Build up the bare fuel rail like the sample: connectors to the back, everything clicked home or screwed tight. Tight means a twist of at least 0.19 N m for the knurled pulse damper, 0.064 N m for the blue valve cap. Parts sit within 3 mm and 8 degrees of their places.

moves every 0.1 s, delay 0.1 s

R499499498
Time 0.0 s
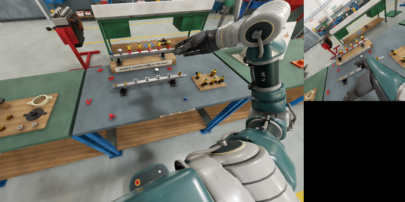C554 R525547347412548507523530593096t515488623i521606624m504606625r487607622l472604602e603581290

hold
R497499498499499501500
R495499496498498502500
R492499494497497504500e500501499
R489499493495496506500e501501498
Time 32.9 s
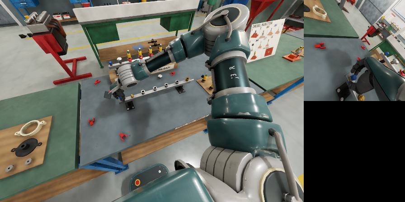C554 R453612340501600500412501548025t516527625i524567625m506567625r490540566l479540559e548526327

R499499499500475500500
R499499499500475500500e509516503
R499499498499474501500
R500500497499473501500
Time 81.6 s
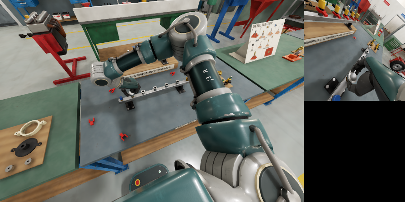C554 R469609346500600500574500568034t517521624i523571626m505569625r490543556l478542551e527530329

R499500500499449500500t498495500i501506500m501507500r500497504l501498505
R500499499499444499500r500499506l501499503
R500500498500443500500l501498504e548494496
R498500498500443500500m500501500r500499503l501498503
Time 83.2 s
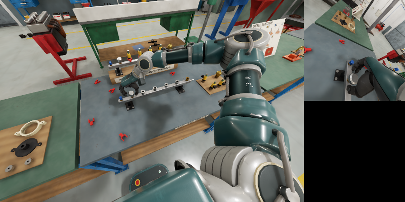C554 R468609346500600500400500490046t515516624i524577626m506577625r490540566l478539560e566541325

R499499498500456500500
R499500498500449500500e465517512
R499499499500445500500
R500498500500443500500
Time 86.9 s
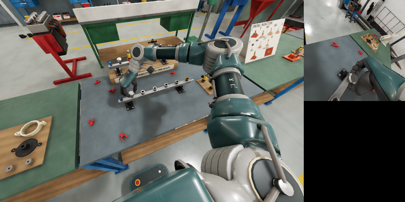C554 R468609346500600500410501455026t514524624i524564626m505565624r490541556l478541551e560542328

R499502497500543500500
R500502497501533501500t506530490i498486495r499502499e509476492
R500502497501527500500
R500503498501526499500e489461493
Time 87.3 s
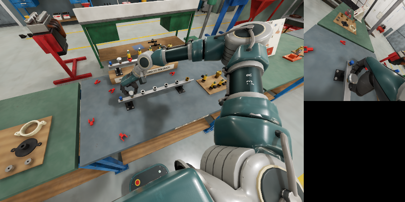C554 R468609346499600500400499508025t512524624i524564625m505565625r490543556l478542551e565531324

R501503498501526499500
R501503498501524499500e484469494
R501503498500523499500e495492498
R501503498500522499500e504511503
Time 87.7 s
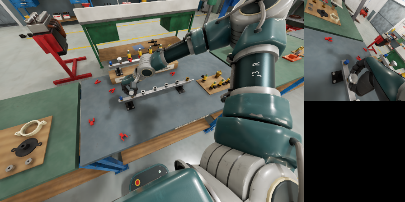C554 R468609346499600499410499543025t512525624i524564625m505566625r490543556l478542551e560518322

R501502498501522499500e507522506
R500502498501524499500t508529490i497485495m500487495e506527508
R500502498501534498500e497530511
R501502498501546498500
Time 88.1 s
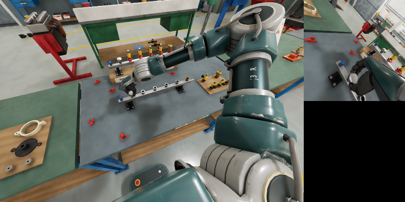C554 R468609346499600499434500575025t514525624i524565626m505566625r490543556l478542551e562528325

R501502498502553499500
R501501498502557499500t506527491i497483494e452502511
R501501498501558498500e444499508
R501501498501558498500
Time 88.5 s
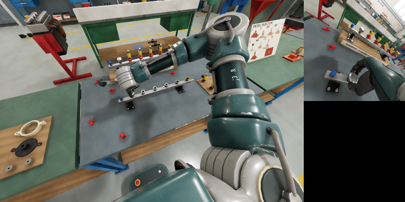C554 R469609346498600499510501600026t516525624i524566626m505566625r490543556l478542551e544530329

R501500497501559498500e448504502
R501500497501558498500
R500500497501550498500e463505498
R501500497500538499500t501528491i497482494e473498496
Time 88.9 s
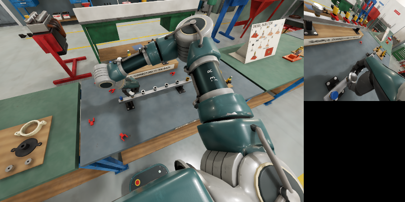C554 R469609346499600500580501561025t518525624i524566626m505565625r490543556l478542551e526532329

R501499497500522499500
R500499497500509499500
hold
Rt500528490
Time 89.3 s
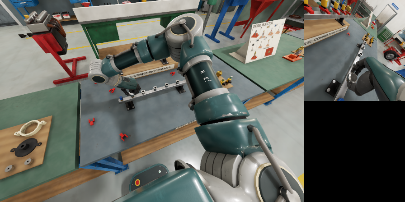C554 R469609345499600500590501543026t518525624i524566626m505565625r490543556l478542551e523531328

Rt499525492i498484495m500490496
R500500497500497498500t499512497i499492498m500495498
R501500498500495499500t500499500i499500500m500500501
R501500498500492499500t500499500i499501500m500501500
R500500498500490499500t499499500i500501500m500502500
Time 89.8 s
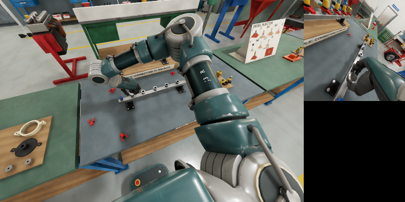C554 R469609346499600500588501547029t519523624i524567626m505566625r490543556l478542551e523531328

R500500499500483499500t499499500i500502500m500502500
R500499500500476499500t500497500i500503500m500504500e511493500
R500499500500464499500t498492500i500509499m500509500r500498504l501498503
R499500500499452500500t498494500i500507499m501508500l500499503e531488499
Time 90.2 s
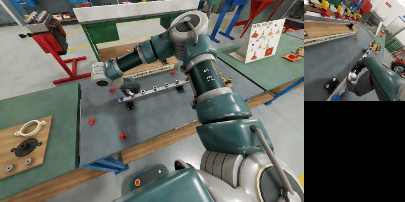C554 R469610346500600500571500571035t518521624i524571626m505570625r490543556l478542551e529528329

R499500499499445500500t498497500r500498507l501498505
R499500498499443500500r500500504l500499503e548494497
R499500498499443500500t499501500r500500502
R499500499500443500500r500500502l500500502e552500492
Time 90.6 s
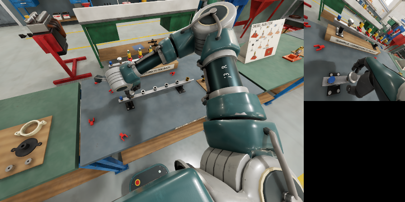C554 R469610346500600499497501600046t516516624i524577625m506577625r490541562l478540556e548526327

R499500499500445500500
R498499498499449501500r500500502e535498490
R499499498499455501500r500500502l501500501e519490491
R499499500500465501500l501500501
